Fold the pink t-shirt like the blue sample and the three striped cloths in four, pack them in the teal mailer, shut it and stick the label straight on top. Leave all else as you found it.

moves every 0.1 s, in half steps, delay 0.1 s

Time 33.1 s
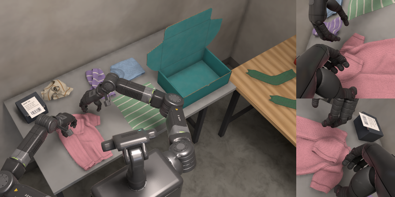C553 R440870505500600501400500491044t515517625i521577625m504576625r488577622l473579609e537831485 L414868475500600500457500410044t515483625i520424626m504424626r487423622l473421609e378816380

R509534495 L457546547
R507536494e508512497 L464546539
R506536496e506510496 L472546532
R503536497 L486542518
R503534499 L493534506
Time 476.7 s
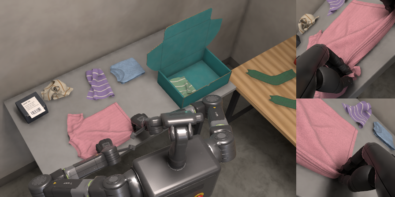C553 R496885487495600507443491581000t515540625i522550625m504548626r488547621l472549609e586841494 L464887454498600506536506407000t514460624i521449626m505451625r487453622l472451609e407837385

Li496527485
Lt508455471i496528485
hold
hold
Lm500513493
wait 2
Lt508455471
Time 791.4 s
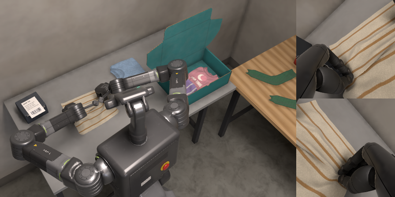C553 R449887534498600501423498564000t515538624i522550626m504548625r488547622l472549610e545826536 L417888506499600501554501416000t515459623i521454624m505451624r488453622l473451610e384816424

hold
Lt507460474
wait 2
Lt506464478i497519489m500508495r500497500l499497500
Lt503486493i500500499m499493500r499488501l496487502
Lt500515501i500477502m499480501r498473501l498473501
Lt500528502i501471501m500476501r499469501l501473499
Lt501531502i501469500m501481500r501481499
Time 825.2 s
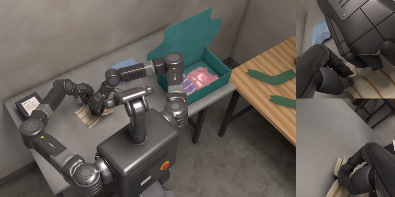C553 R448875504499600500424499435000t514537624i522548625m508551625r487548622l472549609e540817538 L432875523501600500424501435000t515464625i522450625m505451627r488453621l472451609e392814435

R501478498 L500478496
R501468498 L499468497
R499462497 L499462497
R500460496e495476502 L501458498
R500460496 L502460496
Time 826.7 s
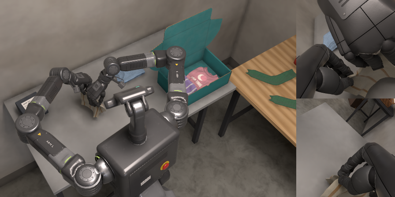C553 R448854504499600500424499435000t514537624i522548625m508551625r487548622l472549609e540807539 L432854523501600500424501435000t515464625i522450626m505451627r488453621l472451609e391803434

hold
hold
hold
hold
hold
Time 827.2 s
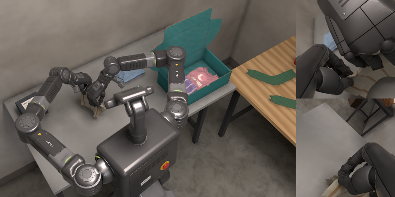C553 R448854504499600500424499435000t514537624i522548625m508551625r487548622l472549609e540807539 L432854522501600500424501435000t515464625i522450626m505451626r488453621l472451609e391803434

hold
hold
hold
hold
hold
hold
hold
hold
hold
L500496496
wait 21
R498498495 L498498495
R494498493497498501500 L492498493499498502500
R487496488497496503500 L486496486498496506500
R483496484496494505500 L478496480495494507500
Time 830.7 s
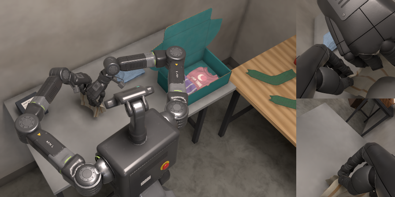C553 R447854503498600498425498434000t514537624i522548625m508551625r487548622l472549609e539808539 L431854521499600500425499434000t515464625i522450626m505451626r488453621l472451609e390802433

R477496478495492507500 L470494473493490508500
R472496473493490508500 L466496467493488508500e487472479
R468496472490488509500 L462494465492488510500e486474477
R466494471490486509500 L459494462489488511500e488474478
R467496469490486509500 L458494461487488510500e488482478
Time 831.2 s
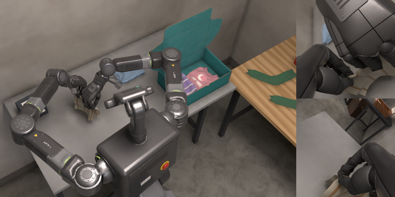C553 R441854498493599492430490429000t514537624i522548625m508551625r487548622l472549609e533811538 L423854515493600494431491429000t515464625i522450626m505451626r488453621l472451609e386796428

R466494471491488511500 L459492464489488511500e490474477
R468496472490488509500 L461496464489488511500
R470494473490488509500 L462494465490488509500
R475498477491490507500 L467496469491490507500
R478496480493492506500 L473496476491492505500
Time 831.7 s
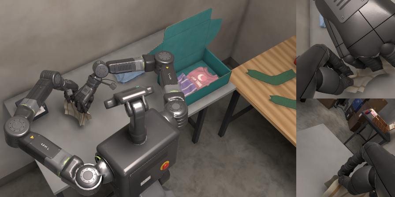C553 R432853491487598483440479423000t514537624i522548625m508551625r487548622l472549609e525816537 L413853506487598484440479423000t515464625i522450626m505451626r488453621l472451609e384792422

R486498486 L483496484494494504500
R492498493497498503500 L489496489497496503500
R498498495
hold
L501498498
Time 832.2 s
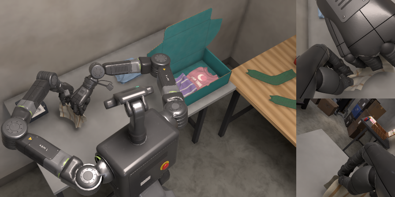C553 R429853489485597479443474422000t514537624i522548625m508551625r487548622l472549609e523818536 L409852503485597480443474422000t515464625i522450626m505451626r488453621l472451609e383791421

hold
hold
B498498499
B492492494
B483483488
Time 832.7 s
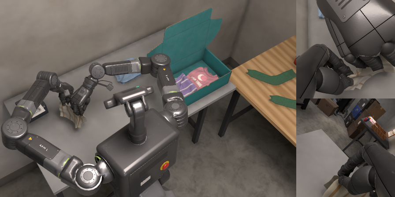C553 R431853489485597480442475423000t514537624i522548625m508551625r487548622l472549609e526818536 L410853504485597480442475422000t515464625i522450626m505451626r488453621l472451609e385791422

L509494499499500502500 B473474481
B465466476
B458460472
B455457470
B455457469
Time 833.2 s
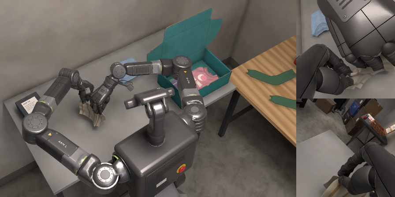C553 R465852492483597481435474428000t514537624i522548625m508551625r487548622l472549609e563818531 L447852509482597481436474428000t515464625i522450626m505451626r488453621l472451609e412790429

B456458469
B460463473
B465468476
B474475482
B484484488
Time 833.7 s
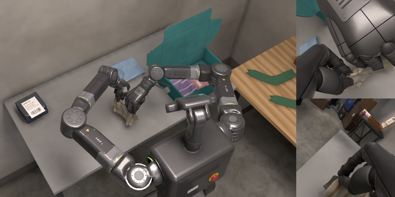C553 R500852492481597483429474435000t514537624i522548625m508551625r487548622l472549609e600818521 L483852510480596483429474434000t515464625i522450626m505451626r488453621l472451609e441791435

Rt508544473 B493492495
B500493497
B504484496
B506471492
B507459488
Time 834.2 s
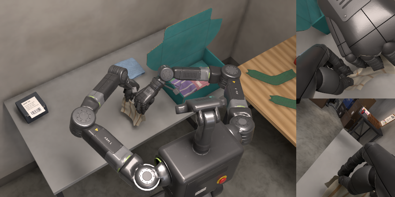C553 R505853495482597483427475436000t514537624i522548625m508551625r487548622l472549609e610818524 L488853514481597483428475435000t515464625i522450626m505451626r488453621l472451609e449791441

B507451485
B508444483
L500498496 B509441482
B509441482
B509444483
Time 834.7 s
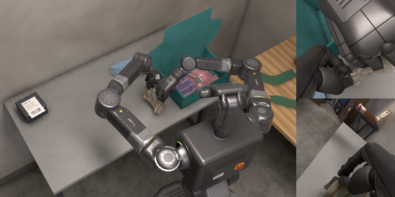C553 R538853518480597484424474441000t514537624i522548625m508551625r487548622l472549609e641818538 L522852538479597484424474441000t515464625i522450626m505451626r488453621l472451609e475791466

B508449484
B507457486
B505466490
B504478494
B502490497
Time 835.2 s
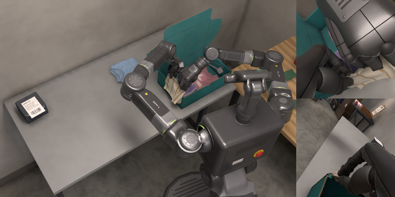C553 R560853532479597485421474444000t514537624i522548625m508551625r487548622l472549609e663818548 L546852553478596485421474444000t515464625i522450626m505451626r488453621l472451609e494791482

hold
hold
hold
R506498502500500500500
hold
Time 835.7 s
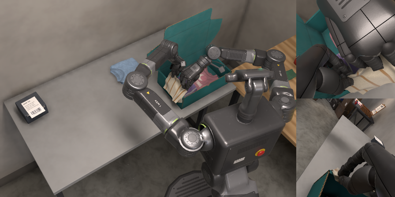C553 R560853532479597485421475444000t514537624i522548625m508551625r487548622l472549609e664818548 L545852553479597485421474444000t515464625i522450626m505451626r488453621l472451609e495791483

hold
hold
hold
hold
hold
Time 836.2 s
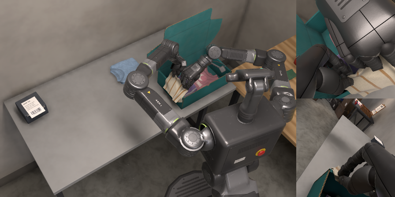C553 R560853533479597485421475444000t514537624i522548625m508551625r487548622l472549609e664818548 L545852553479597485421474444000t515464625i522450626m505451626r488453621l472451609e495791483

hold
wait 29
R502500501499500502500 L502500501499500502500
R503502503498500504500 L503502503498500504500
R505504509496500505500 L503504508496500505500
R505508513494500509500 L505508513494500509500
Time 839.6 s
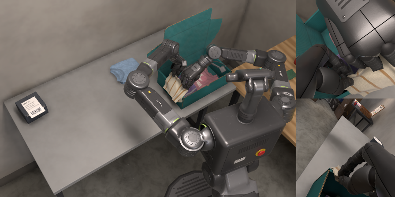C553 R560853534477596484422472445000t514537624i522548625m508551625r487548622l472549609e665819548 L546853554477596483422471444000t515464625i522450626m505451626r488453621l472451609e496791484

R508512518491500511500 L508512518492500510500
R510516519490498513500 L509516521491500511500
R511518522491498511500 L511518522490500513500
R509520521491500511500 L511522522493500512500
R510522519494500510500 L509524521493500512500
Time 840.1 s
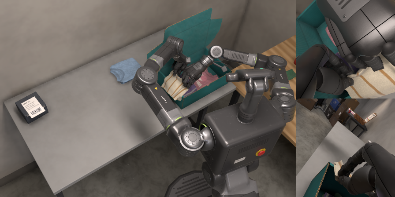C553 R562858539467591476426460447000t514537624i522548625m508551625r487548622l472549609e667827545 L548858559467592477425460447000t515464625i522450626m505451626r488453621l472451609e506792492

R510524519494500510500 L508526518494500510500
R508526516494500509500 L508524518494500509500
R508528516495500507500 L508526516497500507500
R509528515497500503500 L511526515
R512526513 L512524513
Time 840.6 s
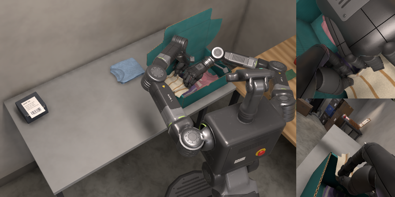C553 R564865544462588473428453448000t514537624i522548625m508551625r487548622l472549609e669833543 L550865564462588473428453448000t515464625i522450626m505451626r488453621l472451609e515797498

R512524513 L512524513
R514524512e505502498 L512524513
R516522513503500497500 L516522513502500496500
R518518514504500495500 L519520512504500495500
R521516513505500493500 L521516513505500493500
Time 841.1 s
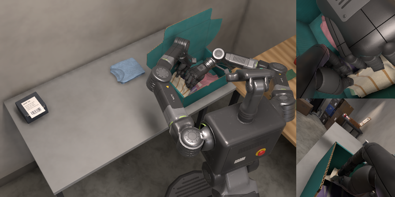C553 R569870547464590474427456448000t514537624i522548625m508551625r487548622l472549609e670834542 L554871568464590474427456448000t515464625i522450626m505451626r488453621l472451609e520802500

R523514514506500491500 L520512515507500492500
R524512516508500490500 L522510515508500490500e514510508
R524510516508500490500 L522508515508500490500
R523508514508500490500 L523508514508500490500
R523506514507500488500 L521508513508500490500
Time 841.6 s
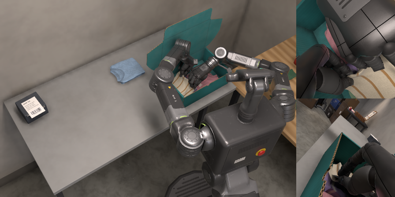C553 R574874551470593479425463445000t514537624i522548625m508551625r487548622l472549609e673832542 L559873572470593479424463446000t515464625i522450626m505451626r488453621l472451609e523804501

R519504512506500490500 L519506512508500490500
R513504510506500491500 L514504508506500491500
R509502504504500495500 L509500506505500493500
R506500502503500497500 L506500502
R503498499
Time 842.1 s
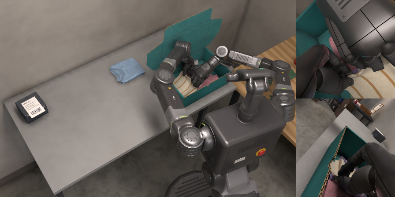C553 R578875554476596483423470444000t514537624i522548625m508551625r487548622l472549609e674830543 L563875575476596483423471444000t515464625i522450626m505451626r488453621l472451609e524807502

hold
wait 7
R501498498501500498500t508543475 Lt507452472
Rt505532485i498486493m497494496r499506500l499506501 L501498498501500498500t504465483i498517492m500506495r499494501l499494501
R501498498502500496500t502505497i499508500m498508499r500514501l498515501 L501498498502500496500t501493496i499495499m499489499r499482502l498485501
R503498499503500497500t501485501i500522501m498515500r499522500l500521500 L503498499t500514500i500481501m499480500r500478501l500479500
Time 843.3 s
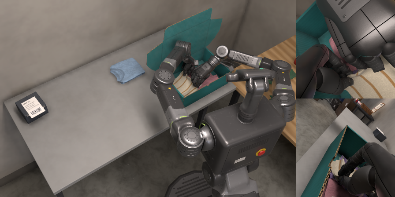C553 R578875554478596483422472444001t514539623i520554625m505557625r487557623l471559610e673830543 L564875575477596483422472444002t514461624i520445626m504444625r487441623l471441610e524807502

R502498501504500495500t502481501i501521501m498519500r500516500 L502498501504502495500t501519500i501479499m499482500r501485500
R504498502504502495500t501481501i501518499m498515500r501509499 L504498502504502495500t500520501i501481499m500485500r501491499l501491499
R504498502505500493500t500492500i500507499m499507500r501506499l501506499 L504498502505500493500t500508500i500493499m500493499r500494499l501494499
R506498502505500493500t500498500i500502499 L506498500505500493500t500501500i500499500
R506496502506500491500 L506496500507500492500l501497500
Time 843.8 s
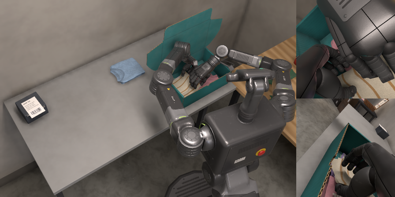C553 R580875555482597487421478443039t515520624i521574625m504573625r487573622l472575609e673828543 L565875576482597487421478444039t515480624i521426625m504427625r487427621l472425609e522808501

R506496502506500491500t500501500 L506496502507500492500
R506496502507500492500l500501500 L504496502506500491500
R506496502507500492500 L504496502506500491500
R506496500506500491500 L504496500506500491500
R504492502506500491500 L506492500506500491500
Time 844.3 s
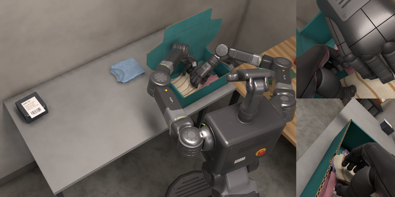C553 R582875557489599492420486442038t515520624i521573625m504573625r487574621l472576609e673826544 L567875577489599492419486443038t515480624i521427625m504426625r487426621l473424609e519810500

R504478502509500489500e494470509 L506480502510500487500
R506464502513500484500 L504464502513500484500
R504454500511500485500 L502456501512500486500
R502454496506500490500 L502454496506500491500e485480494
R502454496 L502454496502500494500
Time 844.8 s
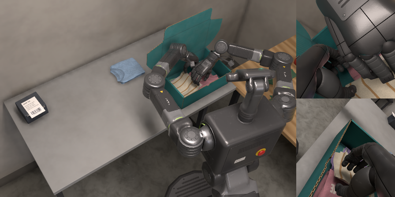C553 R583866557499600499419499442038t515520624i521573625m504573625r487574621l472576609e672818546 L568866578498600499419498442038t515480624i521427625m504426625r487426621l473424609e514809497

R502454496503500497500 L502452496502500496500
R502458494 L502458496
R500466494 L502464496
R500476496 L500476496
R500484496 L500484496
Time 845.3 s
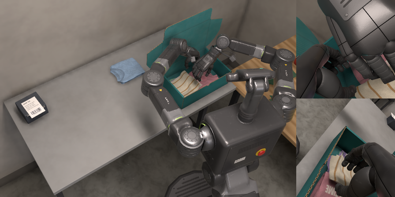C553 R583859557500600500419500442038t515520624i521573625m504573625r487574621l472576609e673814547 L569858578500600500419500442038t515480624i521427625m504426625r487426621l473424609e513804497

R499490497
hold
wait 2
R503496499500502500500t500494500i500506500m500506500r500506500l500506500 L499494497501498498500t500506500i500494500m500495500r500494500l500494500
R506492500498504499500t500488500i500512500m500512500r500512500l500511500 L498492495502496496500t500511500i500489500m500489500r500489500l500490500
R511488505497506497500t500484500i500516500m500516500r500516500l501512500 L497488492500492494500t500511500i500489500m500489500r500489500l500489500
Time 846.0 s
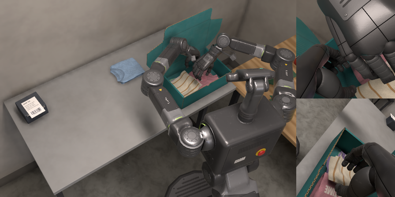C553 R584858557500600500418500442044t515517624i521577625m504577625r487577622l472579609e673814546 L569858578500600500419500441044t515483625i521423625m504423625r487423622l473421610e512804496

R517482507495510496500t500483500i500516500m500517500r500517500l501512498 L495484491501488492500
R523478512493516495500t500488500i500511500 L493480491501484487500
R530472517491518494500l499506497 L492476488502480484500
R535470521490522494500e524480495 L491472485501476481500
R536468523490524494500 L491470485501476481500e465480475
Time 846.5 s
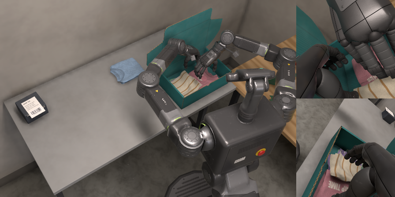C553 R590852561503600493411500454083t515498624i521596625m504596625r487596622l473593608e678811545 L568853576512599502429509430062t515492625i521415625m504414625r487414621l473412609e505802492

R538470524490524494500 L491472485503476482500e466480473
R536470523487524495500 L492474484503476482500
R535470525487526495500 L492476484503474482500
R534474527487526495500 L491476485505474483500
R534476527486526497500 L490478487505474483500
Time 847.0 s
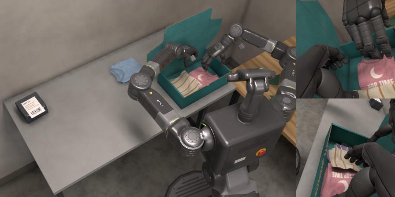C553 R599846566505598483404500472083t515498624i521596625m504596625r487596622l473593608e684808543 L566848573524597507446520418062t515492625i521414625m504414625r487414621l473412609e496797485

R534478527486526497500 L490478487507476483500
R534478527486526497500 L491480485507476483500
R534480527486526497500 L493480486507476483500e486460477
R532480528486526498500 L493482486507476483500e490462481
R531480530485526500500e507500499 L495484485507476483500e484488481
